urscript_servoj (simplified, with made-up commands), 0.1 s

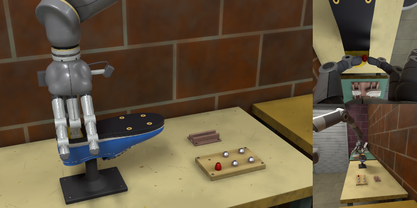R joints -18 57 25 65 -44 73 -132, 657 364 182, 0 0 -100, -91 41 0, 13, tips 0 -20 158, 30 125 157, 0 17 160, -30 124 157. Torso joints 827. Base. Camera -113 767 626, 70 -59 -41, -65 -76 -1
servoj([-0.3106, 1.0018, 0.4440, 1.1408, -0.7747, 1.2743, -2.3048])
rq_move(233)
set_thumb([0.000, -0.020, 0.158])
set_index([0.030, 0.125, 0.157])
set_middle([0.000, 0.017, 0.160])
set_ring([-0.030, 0.124, 0.157])
set_torso([0.827])
set_base([0.000, 0.000, 0.0000])

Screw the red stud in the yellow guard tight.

servoj([-0.3389, 0.9972, 0.3946, 1.1324, -0.7266, 1.2680, -2.0375])
rq_move(255)
set_thumb([0.000, -0.015, 0.158])
set_middle([0.000, 0.012, 0.160])
set_ring([-0.030, 0.124, 0.158])
set_base([0.000, 0.000, 0.0001])
